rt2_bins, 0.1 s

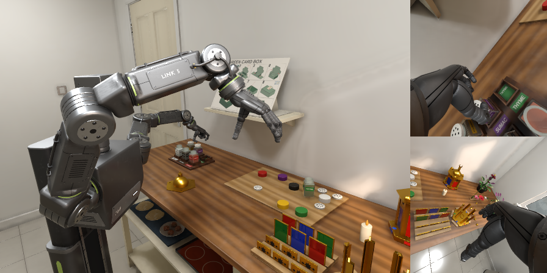R 567 -109 1300, 0 0 -100, 100 0 0, 81, tips 13 -10 103, 18 89 104, 3 90 105, -11 90 102, -24 88 86. L 191 794 983, 0 0 -100, -81 -59 0, 32, tips 13 -9 92, 13 -70 92, 5 -36 62, -8 -34 55, -18 -33 50. Base. Camera 597 -741 1491, -23 93 -29, 97 22 -5

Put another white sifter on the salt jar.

0 128 129 128 128 128 128 0 128 128 128 128 128 128 128 128 128 128 128 128 128 128 128 141 115 126 128 127 120 152 128 128 128 128 128 128 128 128 128 128 128 128 128 128 128 128 128 128
